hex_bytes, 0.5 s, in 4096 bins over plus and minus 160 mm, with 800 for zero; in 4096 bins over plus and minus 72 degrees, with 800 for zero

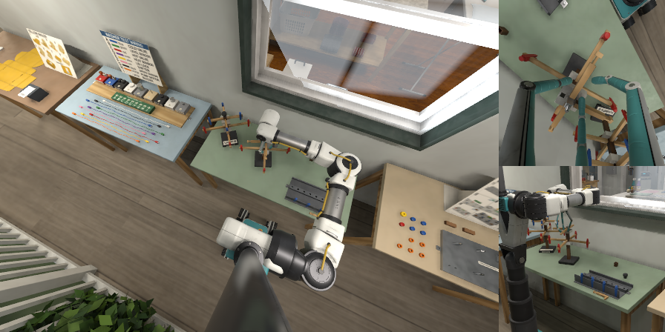R 94 910 498, 2 100 6, -100 1 4, 46, tips 0 -29 199, 26 15 199, -26 15 199. Base. Camera 1179, 0 92 38, 100 0 0

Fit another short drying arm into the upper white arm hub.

800800800800800800D5E8008718007AA7D48008567D4800800800800
